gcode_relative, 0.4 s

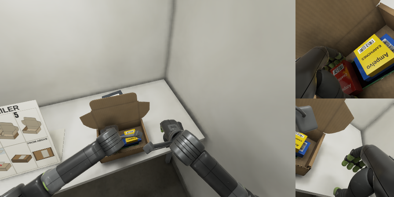R 356 -119 122, 14 0 -99, 99 1 14, 49, tips 15 15 124, 21 79 125, 4 79 125, -12 79 121, -28 82 109. L 407 106 36, -2 9 -100, -99 -17 0, 82, tips 14 0 125, 21 -97 126, 4 -97 126, -12 -97 122, -27 -92 108. Base. Head -7 46. Camera 71 -10 661, 69 -8 -72, -12 -99 0

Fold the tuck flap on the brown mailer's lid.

T1 G91 G1 X0.0 Y0.0 Z0.0 A0.0 B0.0 C0.0 S49.6
T2 G91 G1 X-3.9 Y-1.5 Z53.9 A0.0 B0.0 C0.0 S88.6
T2 M100 (index) 0.1 2.1 0.0
T2 M100 (middle) 0.0 1.9 0.1
T2 M100 (ring) 0.0 1.0 0.0
T2 M100 (little) 0.1 -2.3 -0.8
